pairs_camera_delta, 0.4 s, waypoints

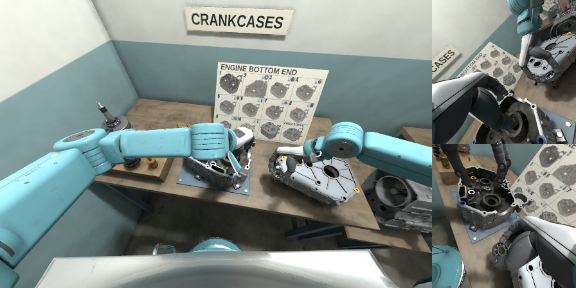R 219 104 516, -19 86 47, -34 -51 79, 33, tips 15 22 125, 21 69 125, 4 70 125. L 84 26 482, 11 50 86, -63 71 -33, 50, tips 15 -14 124, 24 -79 125, 6 -79 126. Base. Camera 604, 0 -61 -79

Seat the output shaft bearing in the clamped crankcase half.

R: position x=-6 y=+25 z=+14 rotation rx=+20.2 ry=-0.6 rz=-12.6 grip=-15 thumb thumb_x=+1 thumb_y=+9 thumb_z=-1 index index_x=+0 index_y=-6 index_z=-1 middle middle_x=+0 middle_y=-4 middle_z=-1 | L: position x=+0 y=+0 z=+0 grip=+1 thumb thumb_x=+0 thumb_y=+0 thumb_z=+0 index index_x=+0 index_y=+0 index_z=+0 middle middle_x=+0 middle_y=+0 middle_z=+0 | base forward=+0 left=+0 turn_left=+0.0
